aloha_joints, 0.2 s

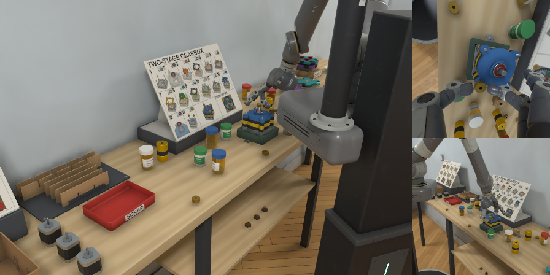R joints 26 37 17 123 0 15 -59, 541 -41 110, 19 15 -97, 75 61 24, 26, tips 0 -27 158, 30 96 175, 0 22 161, -30 100 174. Torso joints 893. Base. Camera -662 644 647, 85 -29 -44, -32 -95 1
[0.451, 0.643, 0.294, 2.148, -0.005, 0.254, -1.031, 0.17, 0.000, -0.027, 0.158, 0.030, 0.096, 0.175, 0.000, 0.022, 0.161, -0.030, 0.100, 0.174, 0.893, 0.000, 0.000, 0.000]

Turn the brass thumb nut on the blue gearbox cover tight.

[0.585, 0.706, 0.421, 2.065, -0.194, 0.432, -1.438, 0.17, 0.000, -0.025, 0.158, 0.030, 0.116, 0.164, 0.000, 0.022, 0.161, -0.030, 0.119, 0.162, 0.894, 0.000, 0.000, 0.000]
